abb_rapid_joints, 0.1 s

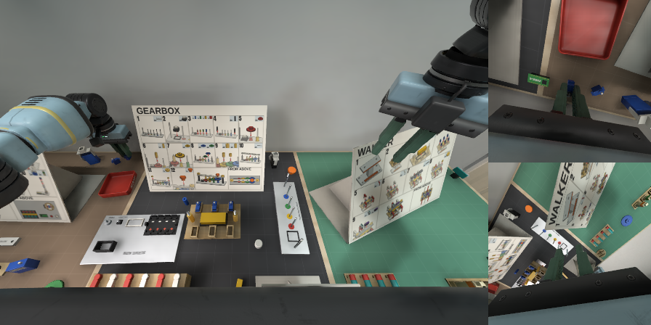R joints 133 58 -79 119 110 -108 -80, 404 -269 1096, 0 0 -100, -57 -82 0, 24. L joints 108 39 -89 39 90 -82 3, 641 468 845, 0 -1 -100, -6 100 -1, 11. Torso joints 407. Base. Head 0 49. Camera 191 0 1310, 66 0 -76, 0 -100 0
T_ROB_R: MoveAbsJ [133.1,58.0,-78.8,118.7,110.4,-107.5,-80.2], vmax, fine, tool0;
T_ROB_R: g_MoveTo 24.2;
T_ROB_L: MoveAbsJ [107.8,39.2,-89.2,39.1,89.8,-81.6,3.4], vmax, fine, tool0;
T_ROB_L: g_MoveTo 11.2;
Set_torso [407.4];
Set_base [0.0,0.0,0.0];
Set_head [-0.1,49.1];

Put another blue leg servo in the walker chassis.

T_ROB_L: MoveAbsJ [110.5,40.3,-88.4,41.2,89.2,-84.9,4.4], vmax, fine, tool0;
T_ROB_L: g_MoveTo 0.0;
Set_base [-0.2,0.1,0.0];
